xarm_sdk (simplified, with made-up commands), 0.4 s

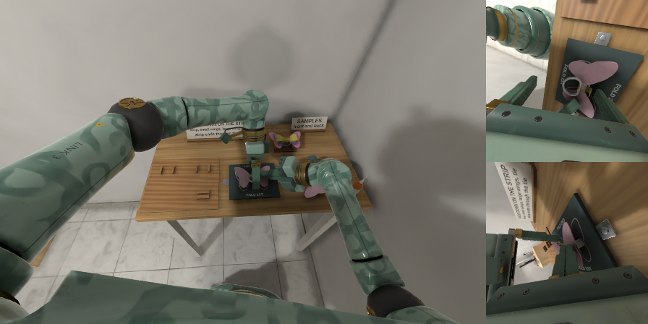R 484 -25 39, 27 78 -57, -20 -53 -83, 0. L 463 14 62, -46 -9 -88, 87 16 -47, 110. Base. Head 7 53. Camera 140 9 559, 60 7 -80, 12 -99 0
right.set_servo_cartesian([484.3, -25.4, 38.8, -124.4, 0.4, -19.6])
right.set_gripper_position(0)
left.set_servo_cartesian([463.5, 13.7, 62.4, -151.9, 0.5, 100.4])
left.set_gripper_position(850)
base.move(0.0, 0.0, 0.0)
head.move(7.1, 53.1)

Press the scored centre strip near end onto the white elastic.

right.set_servo_cartesian([484.7, -25.3, 36.7, -124.7, 0.4, -19.8])
right.set_gripper_position(40)
left.set_servo_cartesian([463.7, 13.9, 62.5, -151.9, 0.5, 100.4])
base.move(0.1, 0.0, 0.0)
head.move(6.9, 53.1)
